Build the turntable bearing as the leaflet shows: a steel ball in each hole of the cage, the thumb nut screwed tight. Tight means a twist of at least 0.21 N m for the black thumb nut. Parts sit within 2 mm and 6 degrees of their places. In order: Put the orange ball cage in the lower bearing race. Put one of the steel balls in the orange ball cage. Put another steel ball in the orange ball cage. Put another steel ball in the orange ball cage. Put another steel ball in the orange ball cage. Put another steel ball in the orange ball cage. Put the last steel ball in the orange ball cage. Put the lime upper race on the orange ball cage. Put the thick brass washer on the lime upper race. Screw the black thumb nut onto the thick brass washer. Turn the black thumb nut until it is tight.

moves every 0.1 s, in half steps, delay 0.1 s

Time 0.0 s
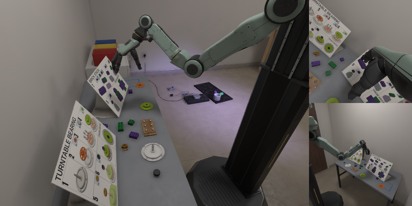C534 R462600482500600500406500466115t519487648i527625649m505626650r484626645e553587461

hold
Rm500498500
Ri497500500m500477498r500488501
Ri495500500m501448482r500451492
Ri493500499m502436455r502430465
Rm502455450r503442438
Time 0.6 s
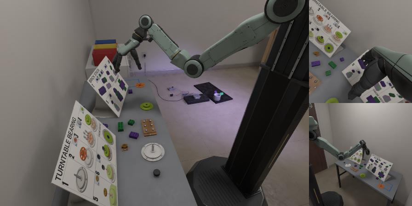C534 R462600482500600500406500466111t519487648i526625649m505610649r484617646e553587461

Rm502481465r503474446
Rm501496487
Rm500499493r500500492
Rm500500495r500500498
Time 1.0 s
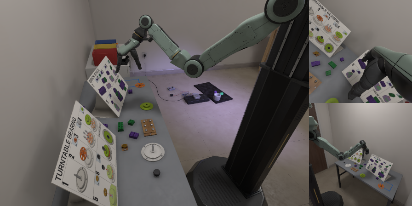C534 R462600483500600500406500466081t520487647i520621650m508553595r486548582e553587461

Rm500500496 B500500497
B501500490
B502500481
B503500471
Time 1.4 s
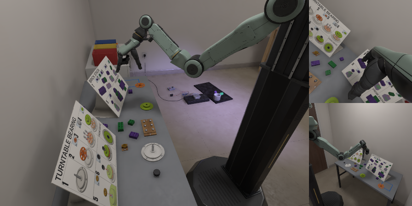C534 R463600484500600500405500467081t520487647i520621650m508553590r486548580e553587462

R499500503 B505500462
R502500503 B506500454
R501500502 B506500448
B506500444
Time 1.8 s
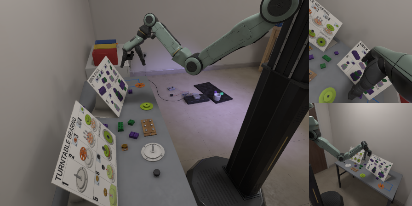C534 R468600503500600500402500478081t520487647i520621650m508553590r486548580e555587471

B507500440
R501500502 B507500437
B507500436
B507500438
